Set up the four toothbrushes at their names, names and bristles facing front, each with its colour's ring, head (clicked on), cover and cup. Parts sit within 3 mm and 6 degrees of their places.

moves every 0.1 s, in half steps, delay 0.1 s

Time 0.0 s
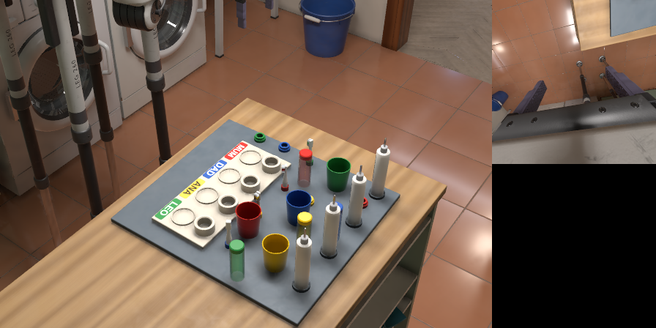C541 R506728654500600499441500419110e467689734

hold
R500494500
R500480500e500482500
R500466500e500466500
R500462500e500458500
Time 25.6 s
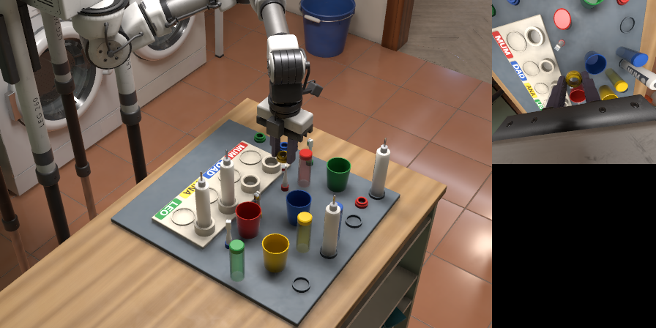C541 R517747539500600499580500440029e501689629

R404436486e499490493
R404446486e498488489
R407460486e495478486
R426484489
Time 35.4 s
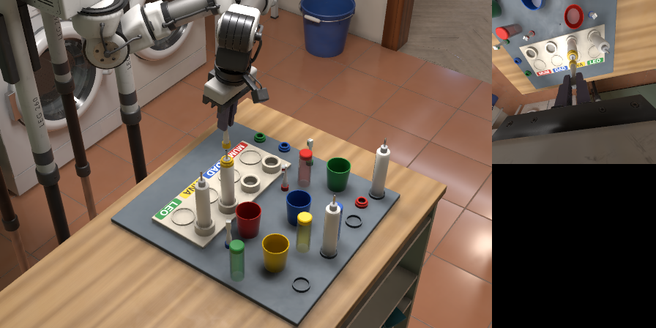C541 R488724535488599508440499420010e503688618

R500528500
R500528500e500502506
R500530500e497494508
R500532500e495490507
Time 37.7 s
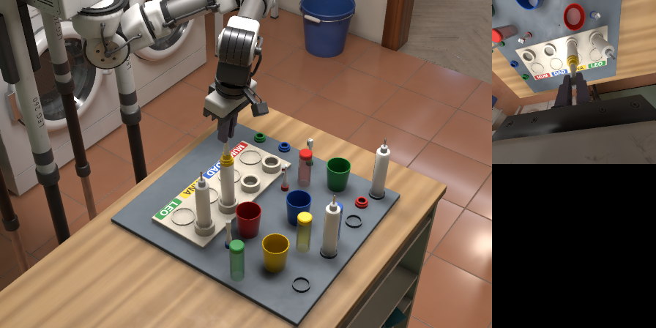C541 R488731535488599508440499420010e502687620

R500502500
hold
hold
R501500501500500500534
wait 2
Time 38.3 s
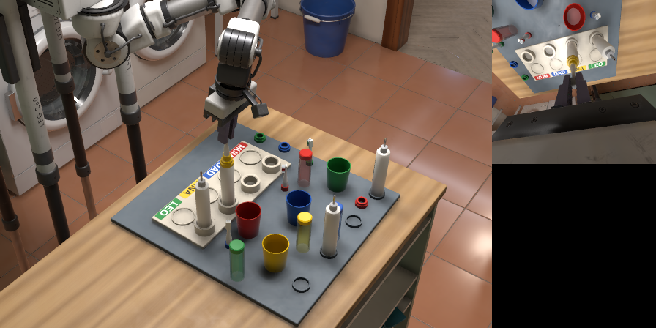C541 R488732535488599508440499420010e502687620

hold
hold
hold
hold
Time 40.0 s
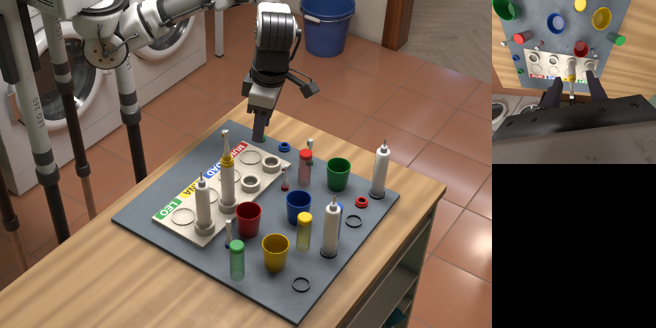C541 R506719525489599502475499403044e500680611

R557522468500460494500
R557522468500460494500
R557524468500458494500
R554524468500458494500
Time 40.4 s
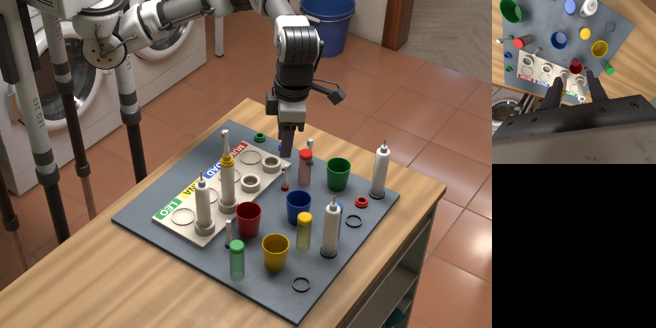C541 R519724517493600499507500400044e501681604

R554526468500460494500
R556526469500460494500
R557530468500460494500
R561536467500460494500
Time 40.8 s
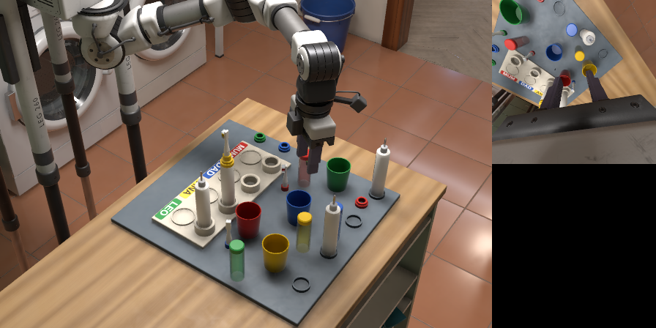C541 R530729511496600499535500406044e501683595

R558542466500468494500
R545546473502480496500
R528538483501490499500
R512520492
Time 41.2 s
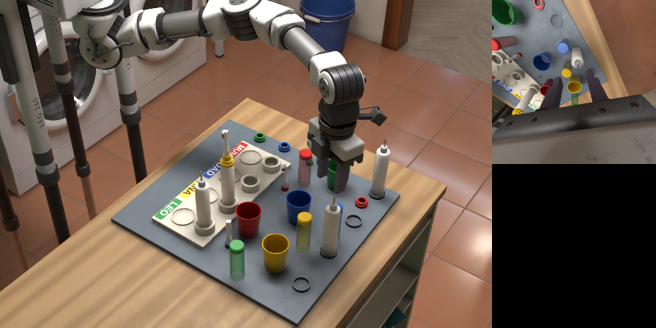C541 R540735505499600499554500416044e501689585

hold
hold
hold
hold
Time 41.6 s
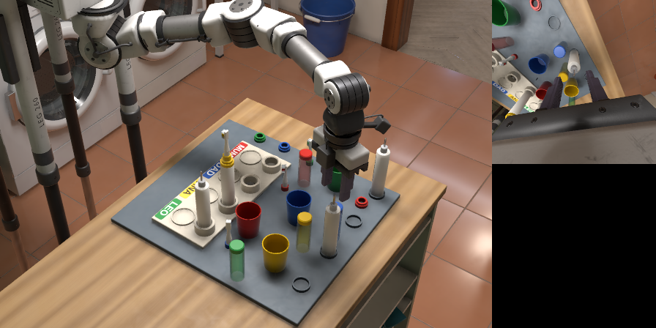C541 R543739503499600499556500417044e501690583

R500524500
R500550500
R501578501
R500586500
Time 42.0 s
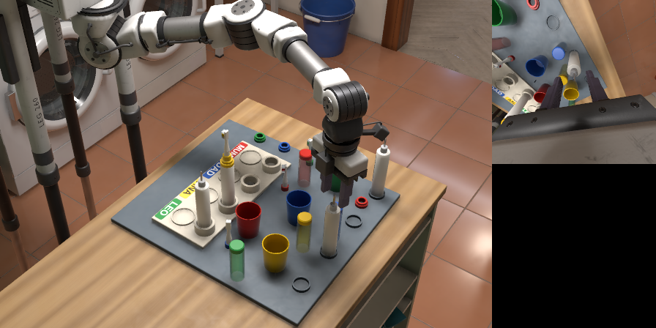C541 R543745503499600499556500417044e501692584

R500576500
R500556500
R500528500
hold
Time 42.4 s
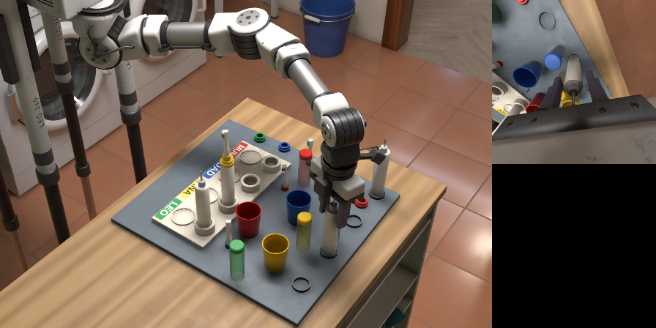C541 R543759503499600499556500417044e503699585

hold
hold
hold
R500500500500500500480
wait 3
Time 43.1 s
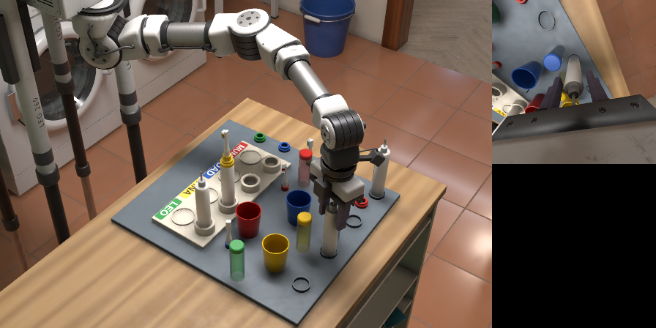C541 R543760503499600499556500417042e504700585

hold
hold
R500488500
R500466500
R500438500
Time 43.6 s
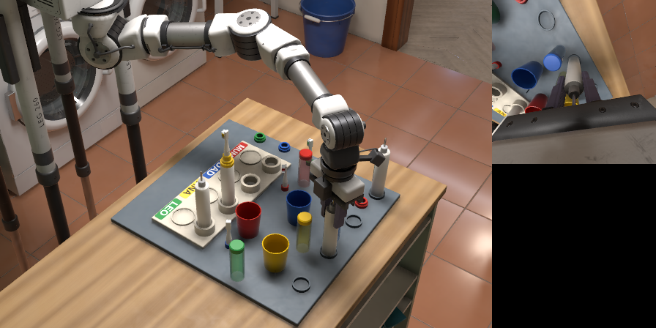C541 R543760503499600499556500417029e504699585

R500412500e486454494
R500396503
R498390504
R490402519
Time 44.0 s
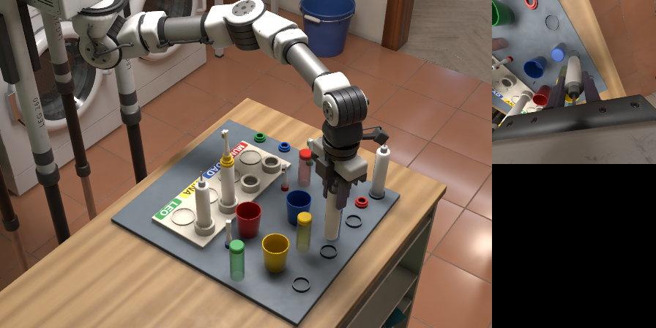C541 R543744503499600499556500417029e501691584

R481420541
R471446569
R461472589
R456494598e506486621
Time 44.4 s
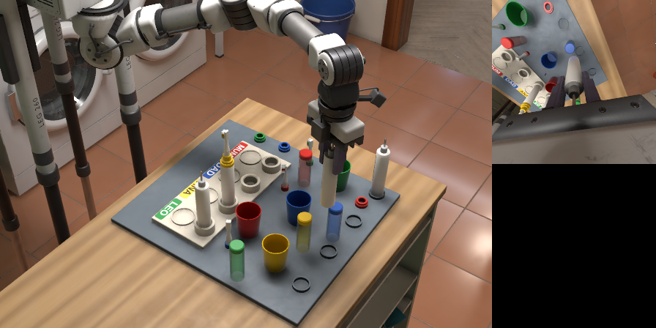C541 R539727511500600499556499417029e500682592

R456508601e505506622
R456516601
R456520601501502501500
R455522600
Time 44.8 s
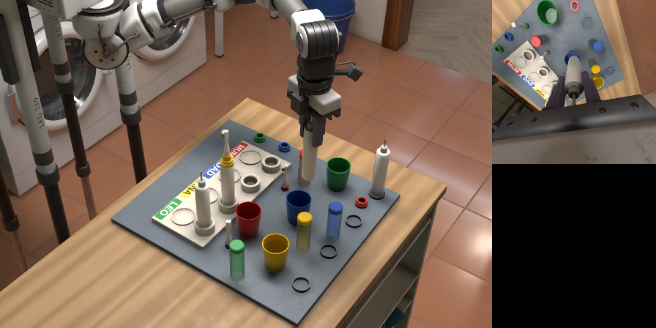C541 R531727531500600499556499417029e500681616

R455524600
R456530598
R456536598
R460546590
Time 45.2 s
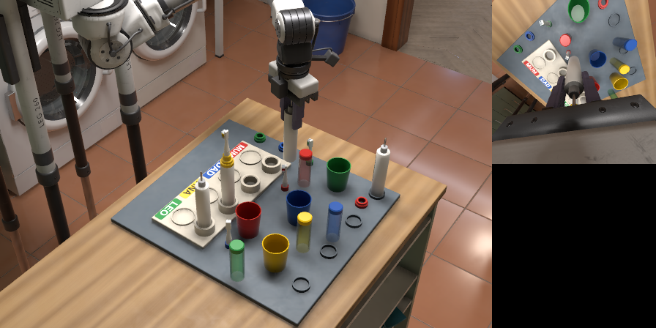C541 R522732550500600499555499417029e496681637

R464558580
R474562561
R482558537
R491542516
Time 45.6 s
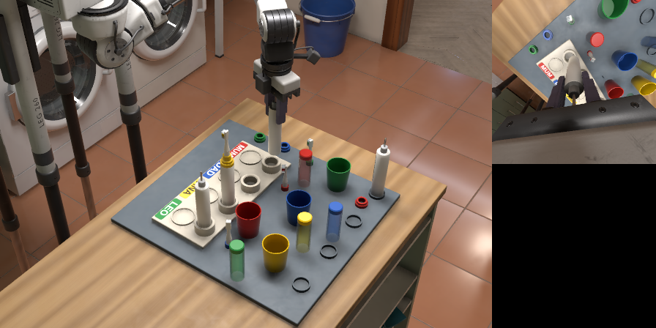C541 R515743567500600499555499417029e489686654

R497522505
hold
hold
hold
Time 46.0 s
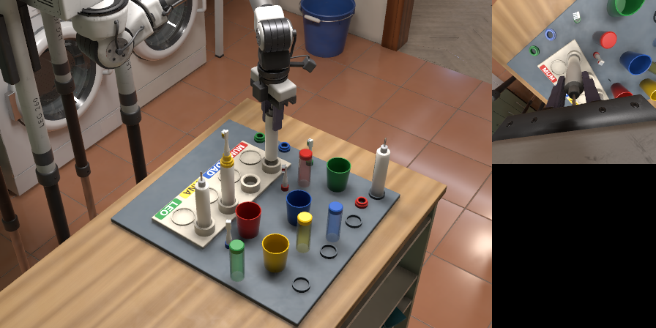C541 R514748569500600500555500417029e489689656

hold
R501512499
R501524499
R500530497
R500526497
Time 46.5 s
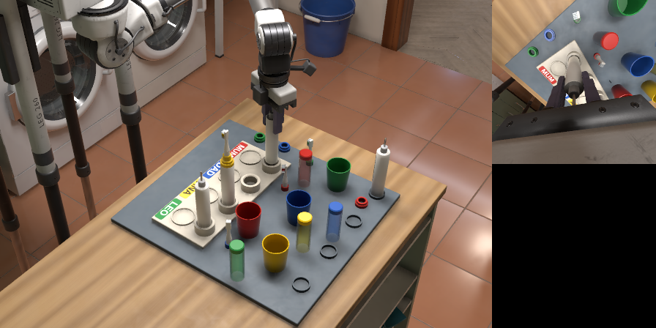C541 R514751569500600500555500417029e489690656

R500526500
R500524500
hold
R500504500
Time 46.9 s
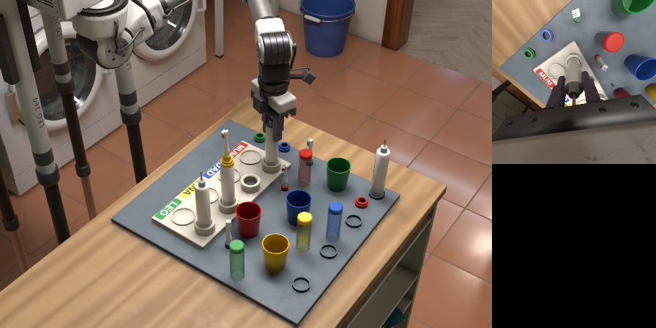C541 R514757568500600500555500417029e490692656

R500502500
hold
hold
R500502500500500500515
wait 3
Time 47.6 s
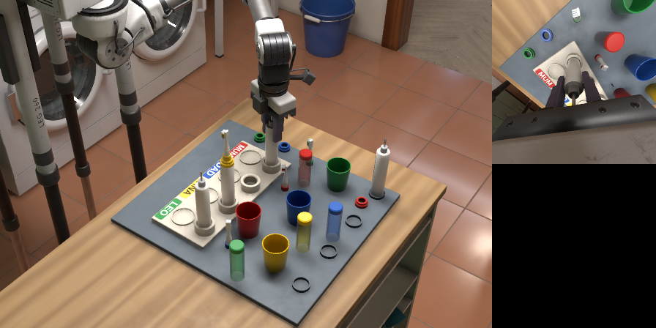C541 R514757568500600500555500417037e490693656

hold
hold
R500488500
R500466500
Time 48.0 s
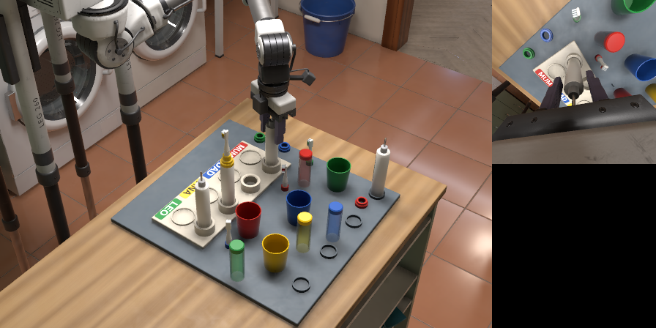C541 R514757568500600499555500417044e490693656

R500442500
R500424500
R507416499
R519416494
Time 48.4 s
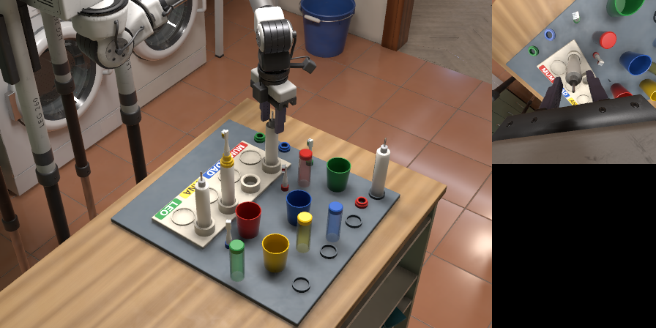C541 R514747568500600499555500417044e489688656

R540430485
R572450476
R598470469
R610486463
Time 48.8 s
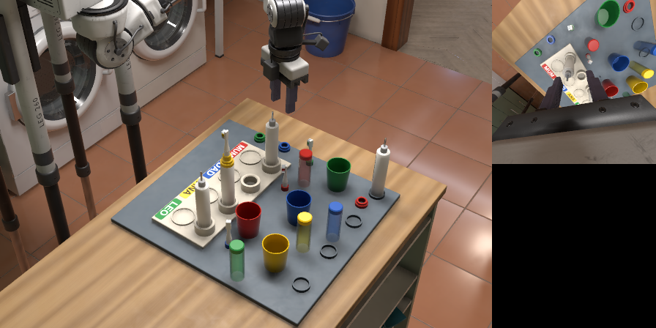C541 R522732566500600499555500417044e490683650

R611496462
R611504462
R614510462
R614514462
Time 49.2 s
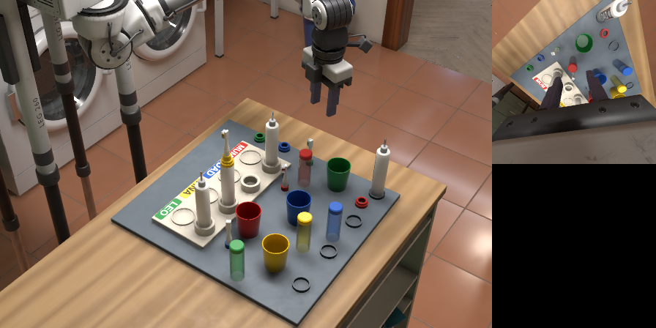C541 R544730558499600499555500417044e498685635

R611518462
R607524463
R591532470
R566536478
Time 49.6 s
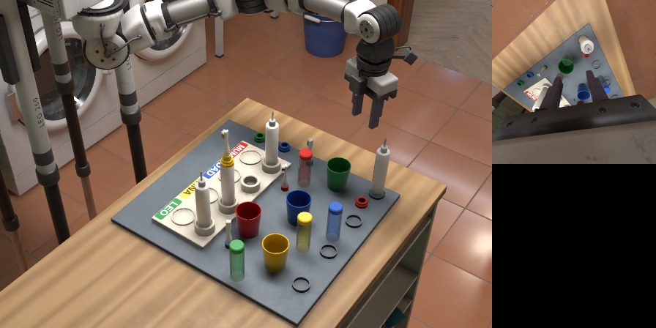C541 R563733552499600499555500417044e504691615

R539532489
R517518495
hold
hold
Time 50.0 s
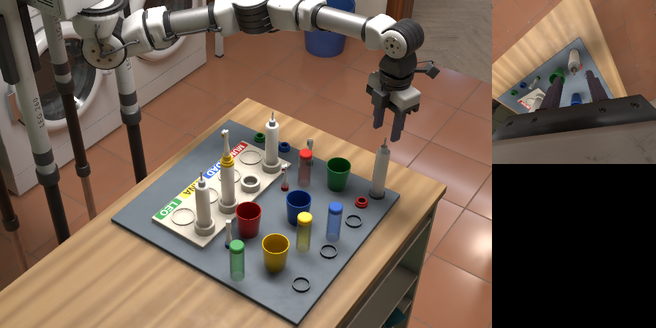C541 R575739548499600499555500417044e505695604

hold
R501524501
R500550500
R500578500
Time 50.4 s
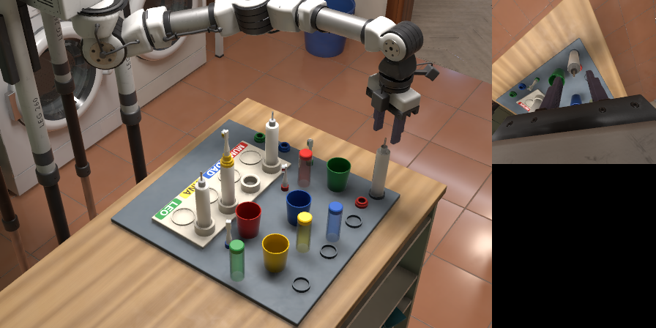C541 R575740548500600499555499417044e506695604

R501586499
R500576500
R500554500
R500528500
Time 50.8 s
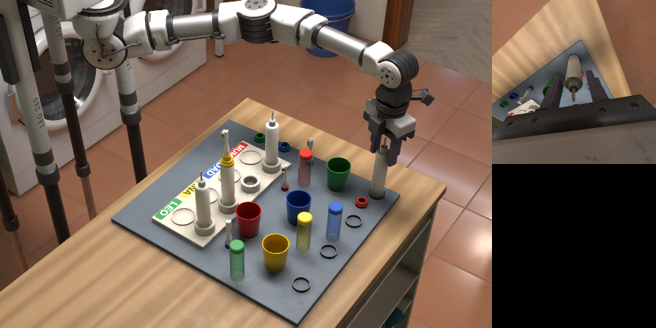C541 R575756548499600499555500417044e507703607

hold
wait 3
R500500500500500500479
hold
hold
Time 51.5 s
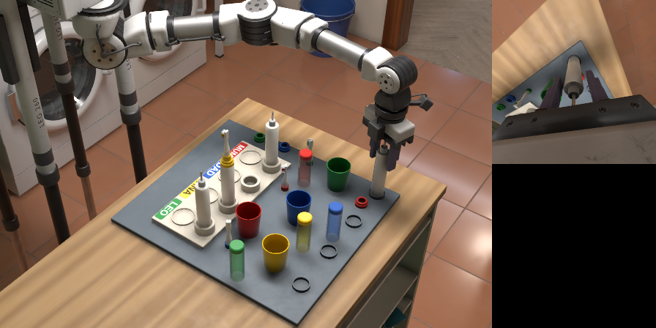C541 R575760548500600499555500417044e507704608

hold
hold
hold
R500496500
R500476500
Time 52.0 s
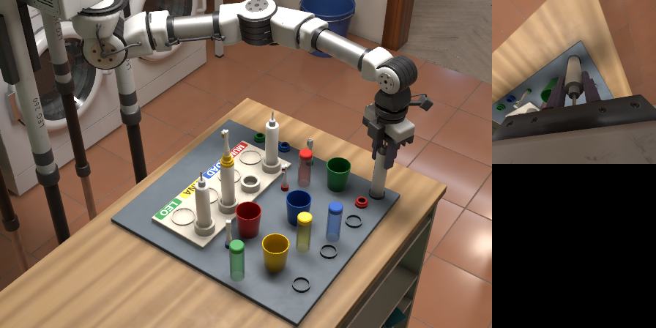C541 R575760548500600499555499417029e507704608

R497452500
R490422501
R480406502
R460400503
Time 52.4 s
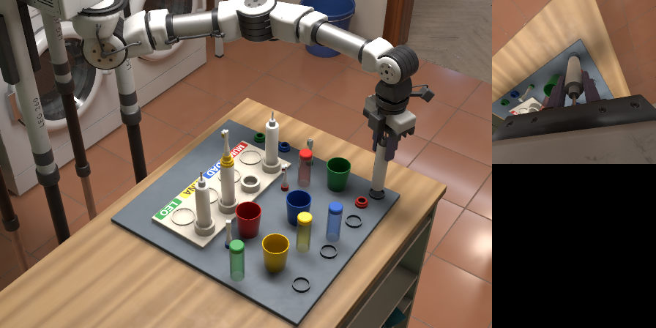C541 R575754548500600499555500417029e507700608

R440410502
R419432505
R403452506
R393472507e478464574
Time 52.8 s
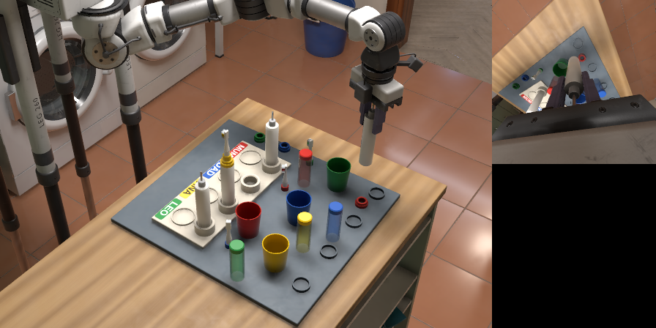C541 R564734548500600499555499417029e504690615

R389486505
R386500505
R386510505
R388516507499502501500
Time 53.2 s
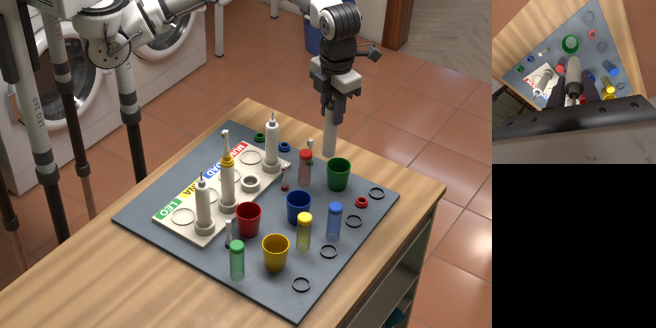C541 R542730550500600499555499417029e499684629

R388520507
R389526505
R392534505e498526531
R402548505e506540524
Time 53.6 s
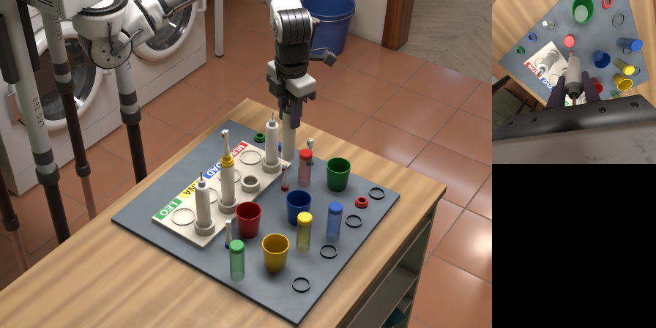C541 R520734551501600499554499416029e496683639

R415558504
R443558503
R469550501
R487532501
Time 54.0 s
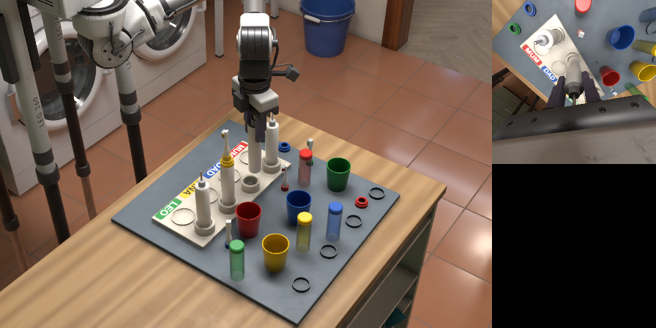C541 R503744552500600499554499416029e496689643

hold
hold
hold
hold
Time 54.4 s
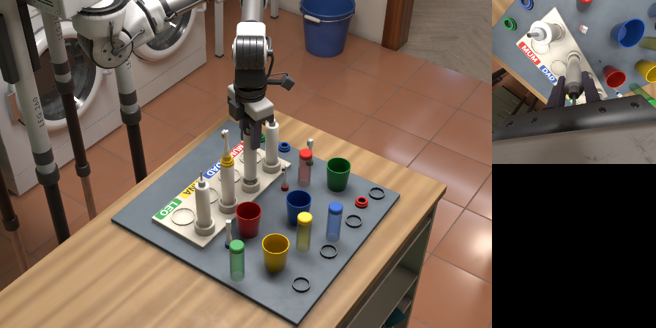C541 R501748552500600499555499416029e497691643

R501512499
R503524500
R500532500
R500528500
R500526500
